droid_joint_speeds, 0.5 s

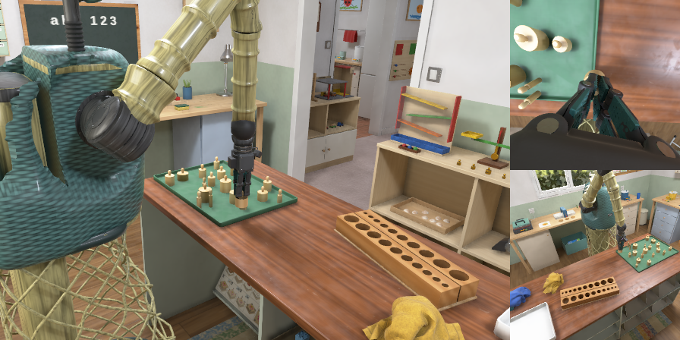R joints 139 -3 17 130 -41 -14 67, 520 -87 123, 0 -1 -100, -21 -98 1, 6. Torso joints 695. Base. Camera -284 -1191 727, 57 74 -36, 80 -60 3

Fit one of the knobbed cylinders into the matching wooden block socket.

[0.05, 0.46, -0.21, -0.11, -0.14, -0.26, -0.34, 1.00, -0.002, 0.000, 0.000, 0.000]
